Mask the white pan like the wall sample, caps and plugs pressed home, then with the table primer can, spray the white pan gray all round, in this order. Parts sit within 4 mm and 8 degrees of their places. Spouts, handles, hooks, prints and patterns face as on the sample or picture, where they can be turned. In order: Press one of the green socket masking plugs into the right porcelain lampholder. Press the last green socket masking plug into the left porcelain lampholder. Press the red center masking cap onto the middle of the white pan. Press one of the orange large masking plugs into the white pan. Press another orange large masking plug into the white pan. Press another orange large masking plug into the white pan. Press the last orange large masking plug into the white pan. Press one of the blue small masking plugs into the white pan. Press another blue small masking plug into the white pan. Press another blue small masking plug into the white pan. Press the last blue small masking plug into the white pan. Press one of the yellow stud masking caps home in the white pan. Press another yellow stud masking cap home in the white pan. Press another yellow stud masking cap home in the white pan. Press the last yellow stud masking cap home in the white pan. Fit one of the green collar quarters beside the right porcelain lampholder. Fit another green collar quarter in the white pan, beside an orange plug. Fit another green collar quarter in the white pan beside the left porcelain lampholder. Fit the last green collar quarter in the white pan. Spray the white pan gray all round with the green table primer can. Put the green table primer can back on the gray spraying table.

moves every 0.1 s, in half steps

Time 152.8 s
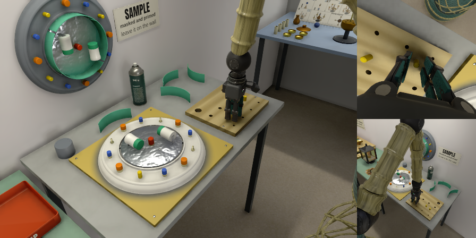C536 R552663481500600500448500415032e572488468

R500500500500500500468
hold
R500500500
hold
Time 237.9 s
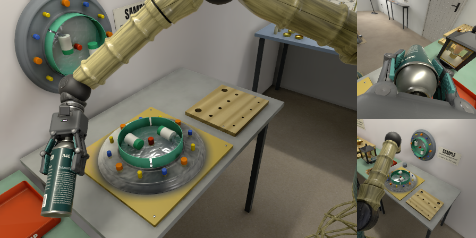C536 R426622372500545411401511505064e527531435

R468492545497514503500
R470492547497514503500
R473492548497512503500
R475492549495512503500
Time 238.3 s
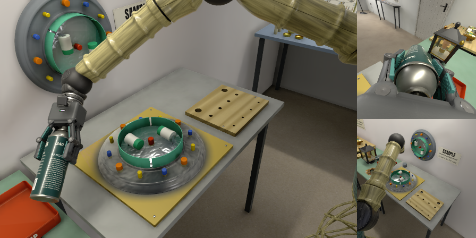C536 R419621382491543410402509515064e527533441

R478492551495512503500
R482492550495512503500e506502525
R484490551497512503500e506500525
R486490553497512503500
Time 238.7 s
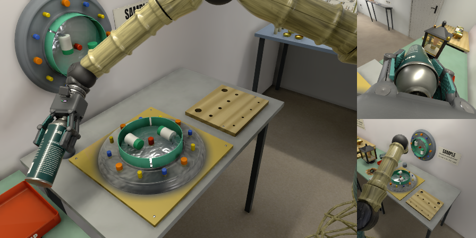C536 R414620393482540410403508523064e528534447

R490488552495510503500
R495490553495510503500
R499490552495510503500
R500488551495508503500
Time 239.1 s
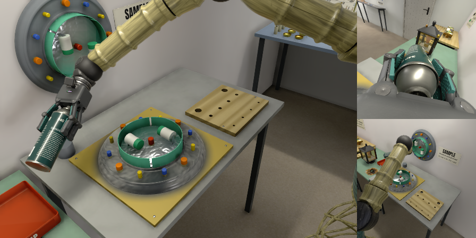C536 R413618405474537411405507531064e531534455

R504488550495506503500
R507490552495506503500
R511490551495508505500
R513488550493506506500
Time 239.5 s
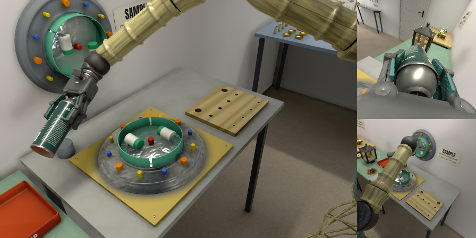C536 R414617417468533411407505536064e535534464

R516486549493504504500e521494534
R520488549495504503500
R524490546495504503500
R528488545493504504500
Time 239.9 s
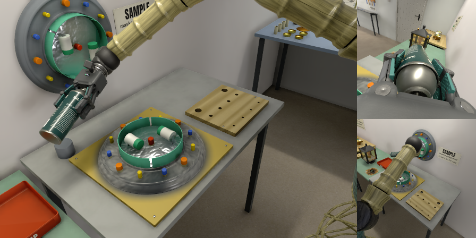C536 R418615427464528411408504539064e539532472

R529488542493502506500
R531488540493500506500
R536488538495500505500
R538488538495500505500
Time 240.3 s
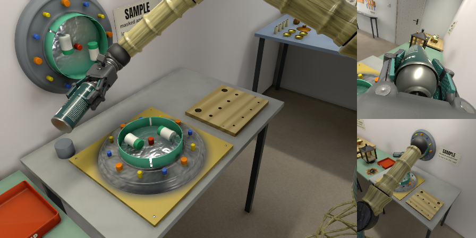C536 R425613437462523411408502540064e546531481

R542488535493498506500
R543490532493496506500
R546492528495496505500
R548490527495496505500e530490530
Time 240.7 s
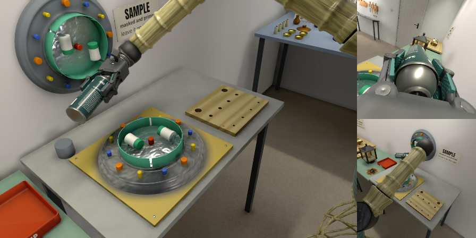C536 R434612444463518409408500538064e553530490

R549488525495496505500
R553490522495494505500
R554492519496494507500
R556492517496492507500
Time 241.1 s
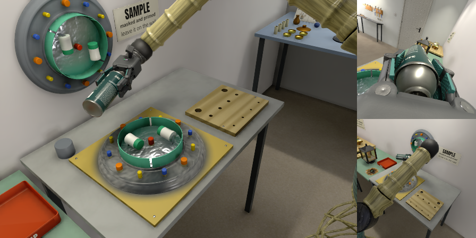C536 R445610450465514407406497535064e560527496

R559492514496492507500
R558492510496492507500
R560492508498490507500
R563494505498488507500e530488519
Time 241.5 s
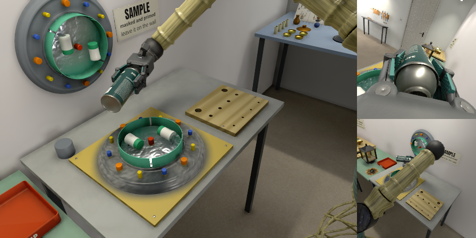C536 R458609452470510405405493529064e568526503

R563494503498490507500
R564496499500488506500
R565496496500488506500
R564496492500488506500
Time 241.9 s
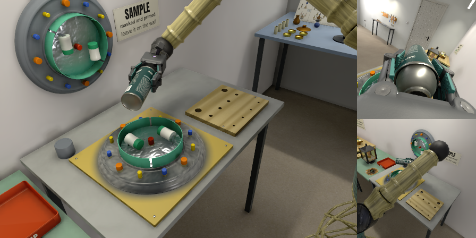C536 R471609453477509403403488522064e575524507

R564498490500486506500
R565500488501486506500
R564500484502486508500
R564498482504484507500
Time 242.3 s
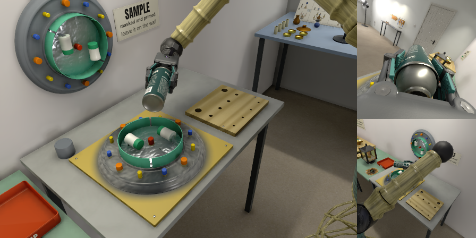C536 R485609451486509401402483513064e581521511

R563500480503484505500e516482498
R560502477503486505500
R559502473503484505500
R558504475505484503500
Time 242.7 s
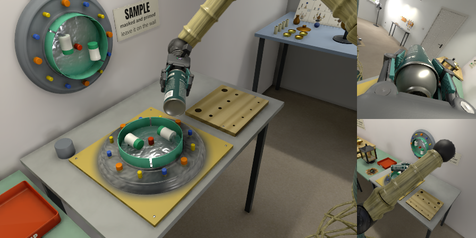C536 R498610446496512401402479501064e585518511

R535502483502490501500
hold
hold
R500498500
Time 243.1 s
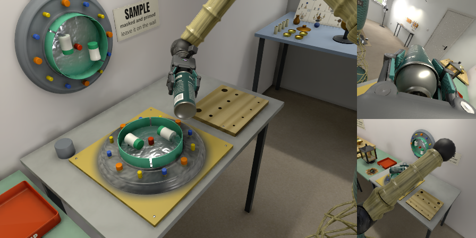C536 R503610444501513401402478497064e586516510

R505498497
R525500485502494501500
R545504472505488503500
R553504466507484504500
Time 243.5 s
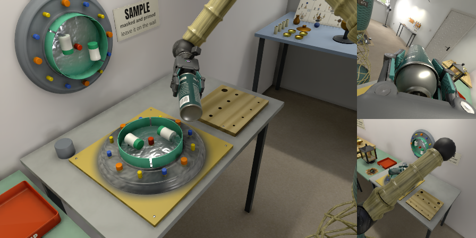C536 R508611441505515401403477492064e587515510

R553504464507484504500
R550506463507484502500
R548508461506484500500
R544506460509484502500
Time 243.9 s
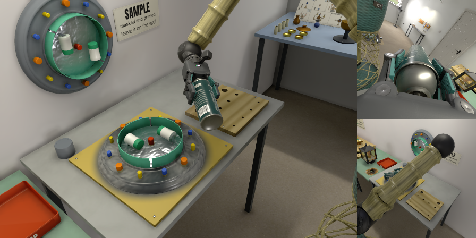C536 R519613434516521404405476479064e587510506

R541506459509486502500
R539506457508486500500
R537506458508486500500
R532508457508486500500
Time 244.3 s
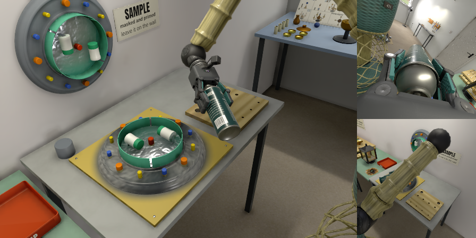C536 R527615425526528408408477468064e584505500

R530508455508486500500
R528506454510488498500e472474455
R525506452510488498500
R521508451510488498500
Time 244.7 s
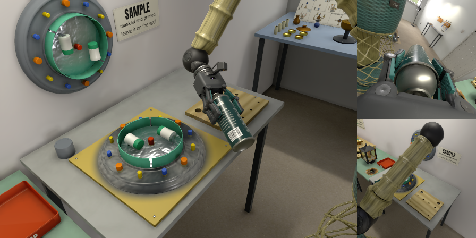C536 R533617415534535413412481457064e579500492

R517508452508490498500
R513506453508492498500
R511504454509492496500
R506504451509492496500
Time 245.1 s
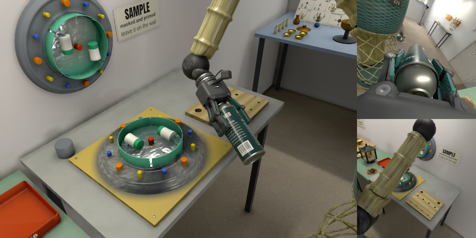C536 R536619404541540418414486450064e573497482

R504506450508492498500
R500506452507494496500
R497504453507494496500
R492504452507494496500
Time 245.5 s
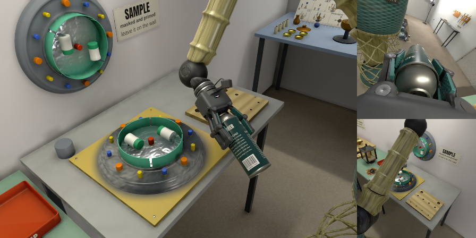C536 R536621394547544423417492445064e566495471

R490504451507496496500
R488504453507498496500
R486504454505498495500
R483504455505498495500
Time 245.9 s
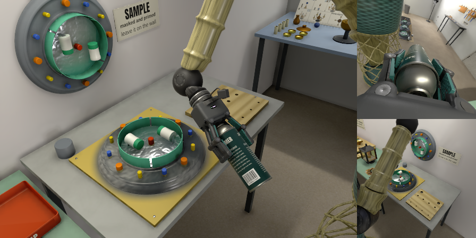C536 R534622383550547427419497442064e559494460

R477502456505500497500
R475502457505500497500
R475502457505500495500
R469502458505502495500
